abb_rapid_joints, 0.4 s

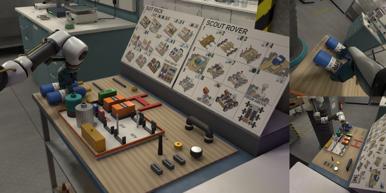R joints 9 31 99 64 -89 -60, 417 -293 31, 0 0 -100, 36 93 0, 63, tips 15 8 124, 23 85 126, 6 86 125, -10 40 66, -21 39 60. Torso joints 445. Base. Camera -328 -1236 535, 73 54 -42, 59 -81 0
MoveAbsJ [8.6,30.7,99.0,64.3,-88.6,-59.9], vmax, fine, tool0;
g_MoveTo 62.6;
Set_thumb [14.9,7.9,124.3];
Set_index [23.3,85.2,125.6];
Set_middle [6.1,85.7,125.2];
Set_ring [-9.8,40.3,66.4];
Set_little [-21.5,39.2,60.1];
Set_torso [444.7];
Set_base [0.0,0.0,0.0];

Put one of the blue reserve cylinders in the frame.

MoveAbsJ [8.5,29.4,96.9,63.0,-87.7,-61.9], vmax, fine, tool0;
g_MoveTo 62.9;
Set_thumb [15.1,7.5,124.3];
Set_index [23.3,85.3,125.6];
Set_middle [6.1,85.9,125.2];
Set_ring [-9.8,40.3,66.5];
Set_little [-21.3,39.2,60.2];
Set_base [0.1,0.1,0.0];
